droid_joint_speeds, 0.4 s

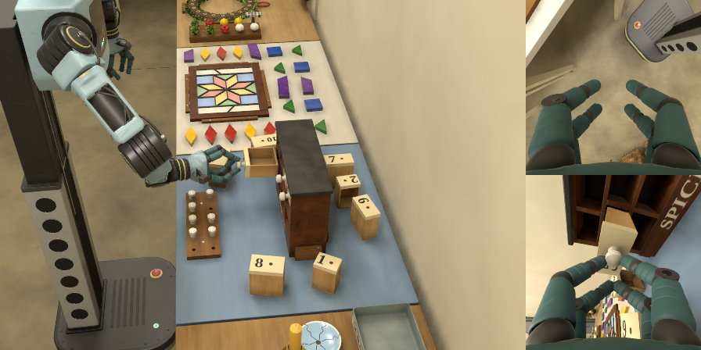R joints 46 39 -123 96 -61 -79 -60, 434 -131 140, 96 24 -12, -5 -25 -97, 14, tips 18 -15 130, 19 16 130, -19 6 127, -19 -5 127. L joints 10 115 -97 131 0 -12 132, 90 423 135, 7 -7 -99, -72 -70 0, 30, tips 19 23 131, 19 -23 131, -19 -23 131, -19 23 131. Torso joints 896. Base. Camera 345 -1480 1215, 10 76 -64, 99 -13 0

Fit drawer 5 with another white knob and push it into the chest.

[0.03, -0.02, 0.03, -0.07, 0.03, 0.07, 0.03, 1.00, 0.000, 0.000, 0.000, 0.000, 0.000, 0.000, 0.000, 0.000, 0.000, 0.000, 0.000, 0.000, 0.00, 0.00, 0.00, 0.00, 0.00, 0.00, 0.00, 0.73, 0.000, 0.000, 0.000, 0.000, 0.000, 0.000, 0.000, 0.000, 0.000, 0.000, 0.000, 0.000, 0.000, 0.000, 0.000, 0.000]
